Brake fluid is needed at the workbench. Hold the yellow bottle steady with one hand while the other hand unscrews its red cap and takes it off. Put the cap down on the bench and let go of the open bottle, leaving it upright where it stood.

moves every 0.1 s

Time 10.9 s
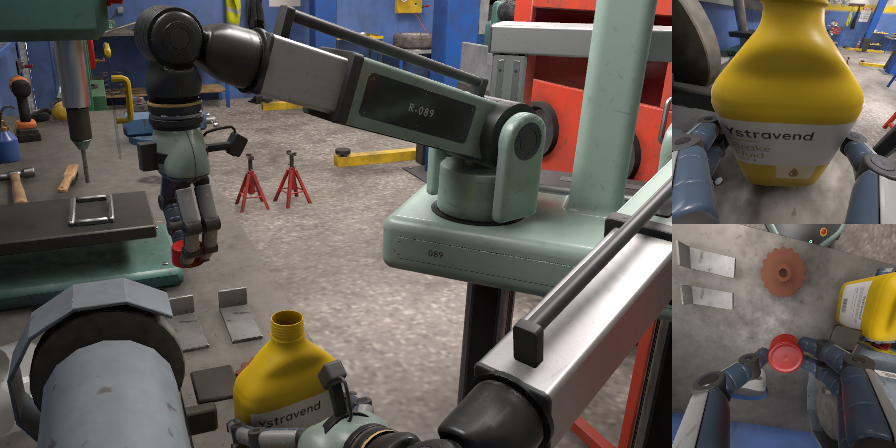C521 R457579435500600500552500415030t500477645i512523646m488524647e478525448 L492613397450534580585500553110t500565646i512437647m488438647e540587366

R486551516500529500500
R492560510500519500500
R496564505
R500566502
R501566500
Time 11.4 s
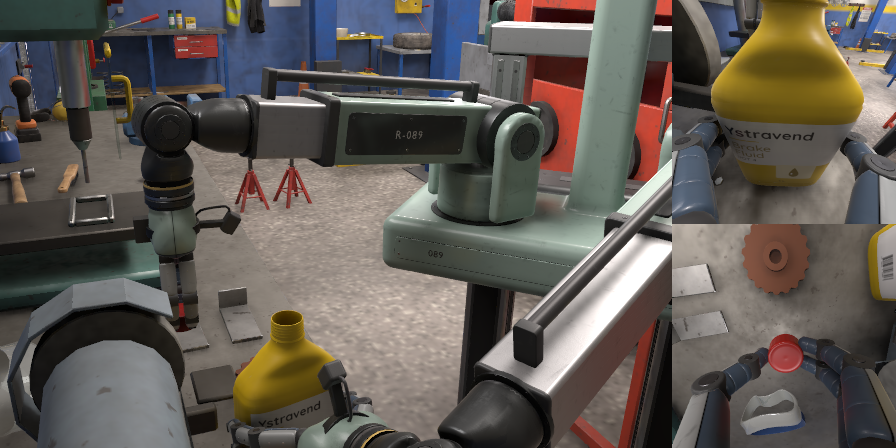C521 R453603440500600500527500404030t500477645i512523646m488524647e475547452 L492613397450534580585500553110t500565646i512437647m488438647e540586366

R501563500
R501558500
R501547500
R501535500
R501521499
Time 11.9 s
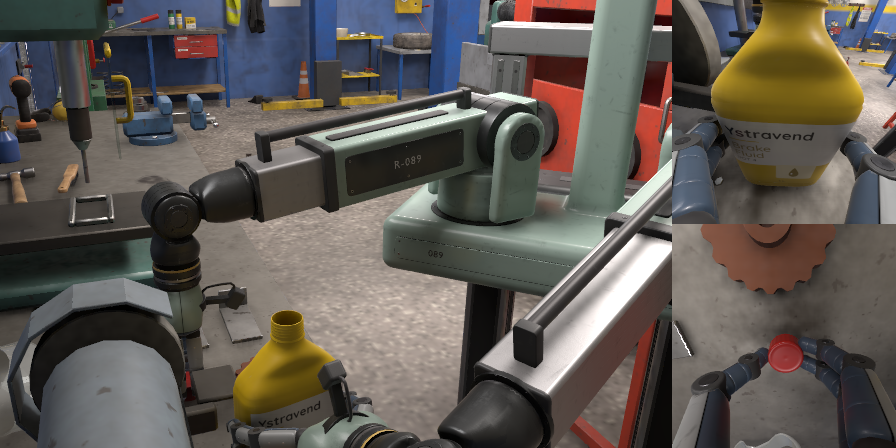C521 R453630440500600500527500404030t500477645i512523646m488524647e475567452 L492613397450534580585500553110t500565646i512437647m488438647e540586366

R501512500
hold
R501501500
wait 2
Rt500512496i500491497m500490497
Rt500501500i500500501m500500501
Rt500498500i500502500m500502500
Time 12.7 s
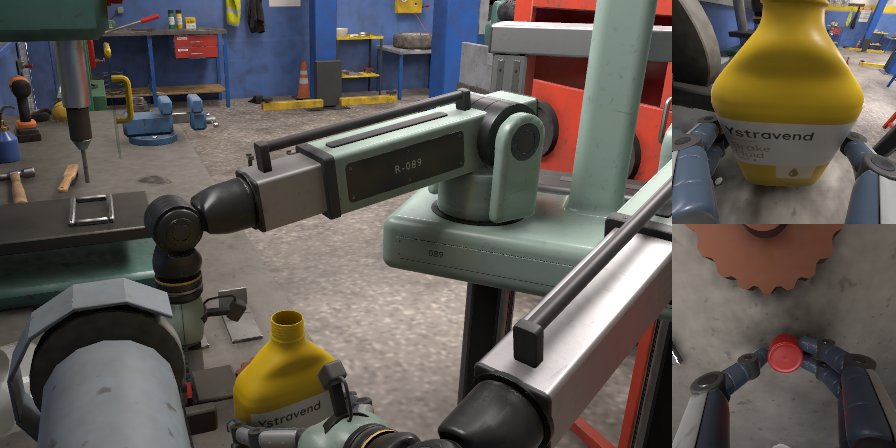C521 R453634440500600500527500404032t500475645i512524647m488525647e475569452 L492613397450534580585500553110t500565646i512437647m488438647e540587366

Rt500496500i500504500m500504500
Rt500494500i500506500m500506500
Rt500494500i500506500m500506500
Rt500496500i500503500m500503500
hold
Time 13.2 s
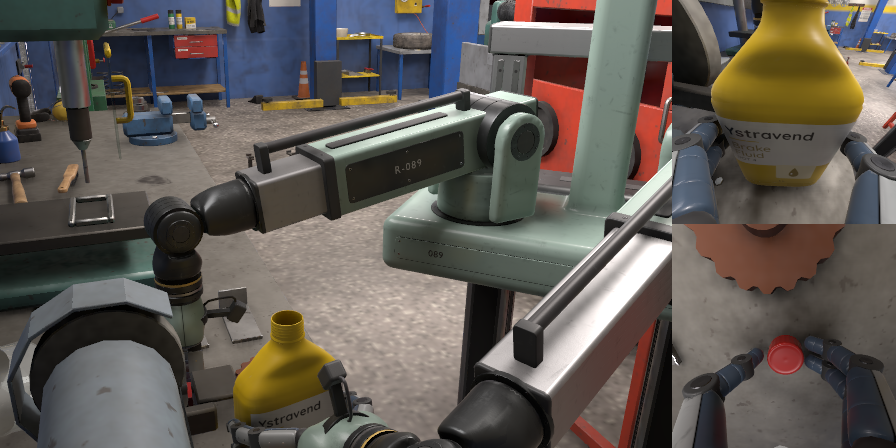C521 R453635440500600500527500404045t500468645i512530647m488531647e475570452 L492613397450534580585500553110t500565646i512437647m488438647e540587366

R501494500t500494500i500506500m500505500 Lt500487502i500511502m500511502
R501487500 Lt500501500i500500501m500500501
R501476500i500505500 Lt500502500i500498500m500498500
R501466500 Lt500504500i500496500m500496500
R501457502 Lt500509500i500494501m500494501
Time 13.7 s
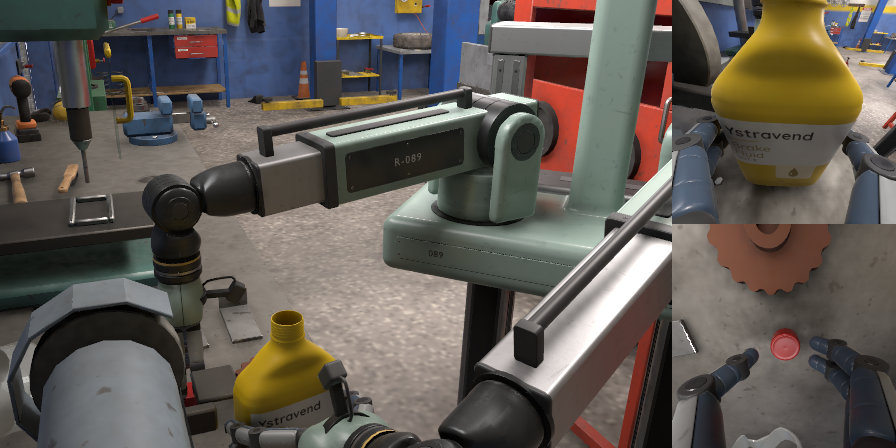C521 R453625440500600500527500404055t500463645i512536647m488535647e475564452 L492613397450534580585500553118t500569646i512434647m488434647e540586366

R503451505 L500499500i500491500m500490500
R505451509 L502498497m500493499
R507454513 L506495491t500501500m500497499
R508461515 L511492483
R507470513 L517489476
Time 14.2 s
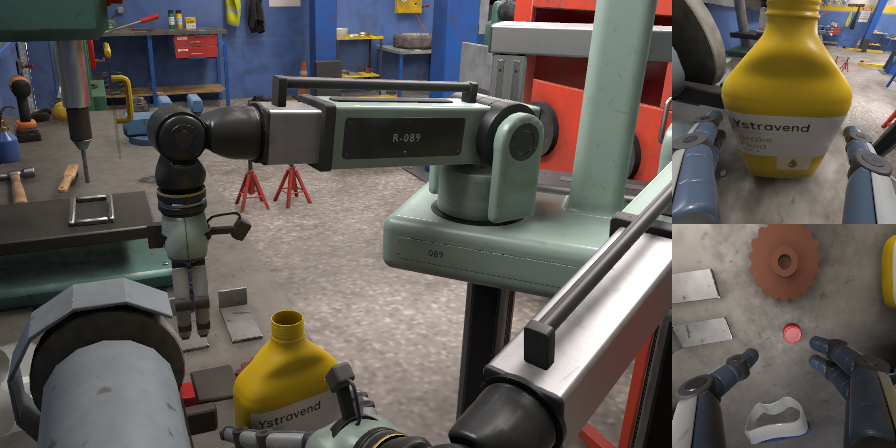C521 R456605445500600500527500404056t500463645i512536647m488536647e478548456 L494611394450534580585500553126t500576646i512426647m488426647e541585364

R505480509 L524486473
L531485473
L536485476
R501499500 L537486480
L533488483
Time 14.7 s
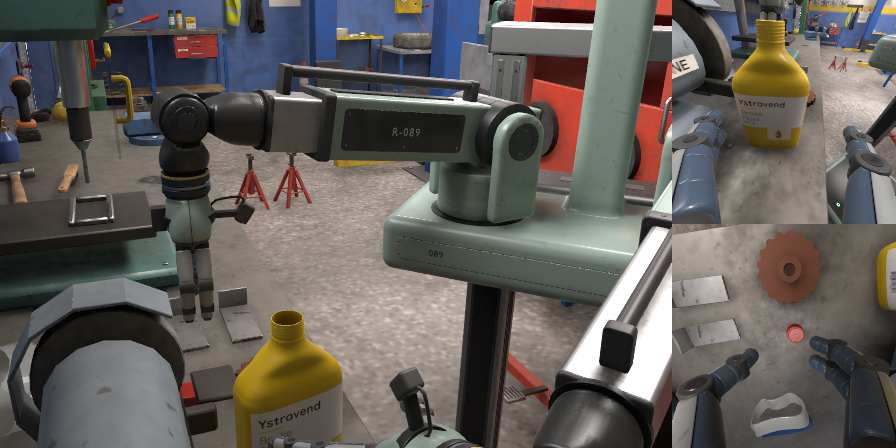C521 R456602447500600500527500404056t500463645i512536647m488536647e479544457 L509605383450534579585500553126t500576646i512426647m488426647e553580354

L526490487
R500499500 L517493492
L509496496
hold
hold
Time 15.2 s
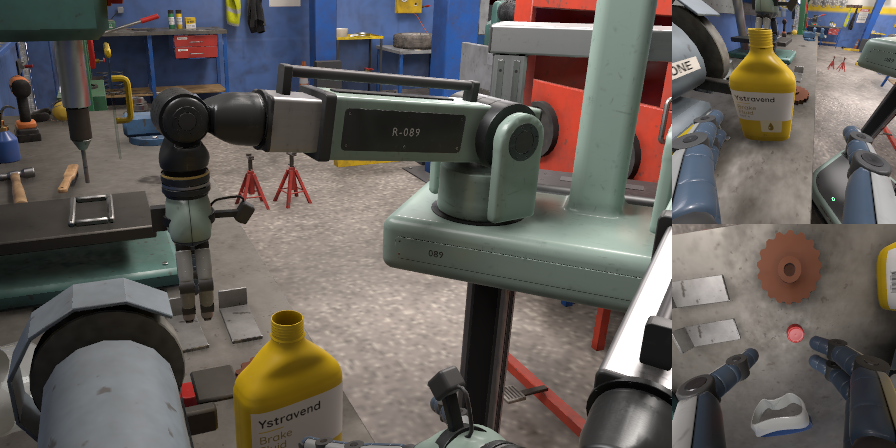C521 R456602447500600500527500404056t500463645i512536647m488536647e479544458 L514603380450534580585500553126t500576646i512426647m488426647e559578352

hold
hold
hold
hold
hold
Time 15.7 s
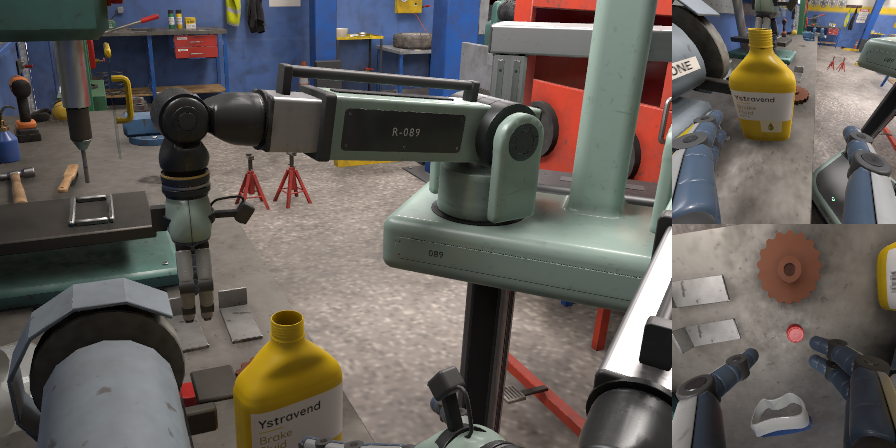C521 R456602447500600500527500404056t500463645i512536647m488536647e479544457 L514603380450534580585500553126t500576646i512426647m488426647e559578352

hold
hold
hold
hold
hold
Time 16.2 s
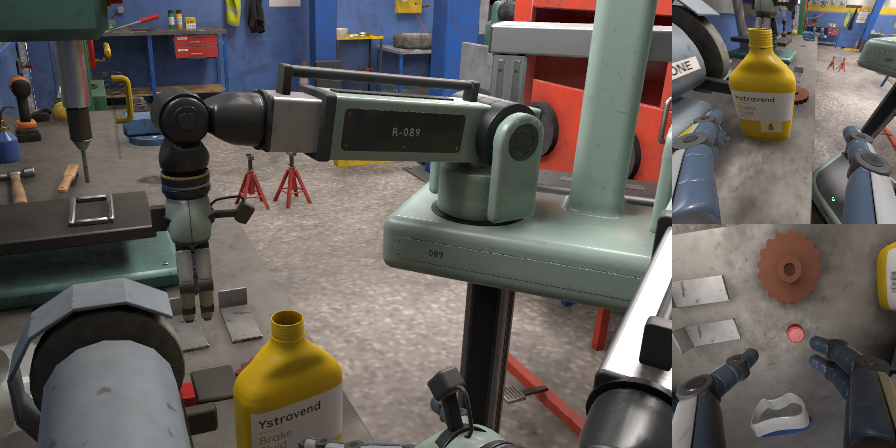C521 R456602447500600500527500404056t500463645i512536647m488536647e479544457 L514603380450534580585500553126t500576646i512426647m488426647e559578352

done
